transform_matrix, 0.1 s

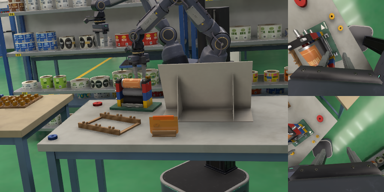R 427 -375 322, 0 0 -100, 0 -100 0, 70. L 398 -65 155, 0 1 -100, -100 1 0, 43. Base. Camera 1567 1494 565, -58 -77 -26, -78 62 -8
right matrix: 1.000 0.000 0.001 0.427 0.000 -1.000 -0.001 -0.375 0.001 0.001 -1.000 0.322; gripper: 0.070
left matrix: -0.006 -1.000 0.000 0.398 -1.000 0.006 0.011 -0.065 -0.011 0.000 -1.000 0.155; gripper: 0.043
base: 0.000 0.000 0.000

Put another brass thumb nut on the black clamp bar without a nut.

right matrix: 1.000 0.000 0.000 0.427 0.000 -1.000 0.000 -0.375 0.000 0.000 -1.000 0.322
left matrix: 0.270 -0.963 0.000 0.395 -0.963 -0.270 0.014 -0.083 -0.013 -0.004 -1.000 0.136
